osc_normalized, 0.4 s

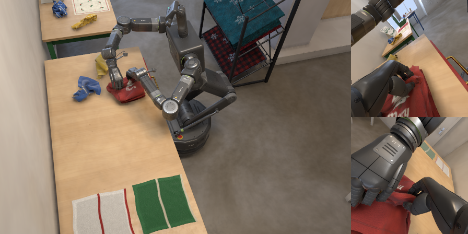R 507 88 868, 0 -1 -100, -17 99 -1, 12, tips 17 34 125, 20 61 126, 4 60 125, -13 59 121, -29 62 109. L 394 40 852, 3 -17 -98, -17 97 -18, 2, tips 17 -41 123, 27 -58 126, 3 -58 126, -13 -52 122, -28 -53 110. Base. Camera 690 1542 2383, -24 -57 -78, -95 31 6

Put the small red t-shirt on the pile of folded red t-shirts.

[0.028, -0.007, 0.139, 0.007, 0.010, -0.056, 0.42, -0.012, -0.065, -0.006, 0.002, 0.046, -0.001, 0.000, 0.037, -0.001, 0.000, 0.035, 0.004, -0.004, 0.038, 0.000, -0.001, 0.002, 0.000, 0.000, 0.000, 0.000, 1.00, 0.000, 0.000, 0.000, 0.000, 0.000, 0.000, 0.000, 0.000, 0.000, 0.000, 0.000, 0.000, 0.000, 0.000, 0.000, 0.000, 0.000, 0.000]
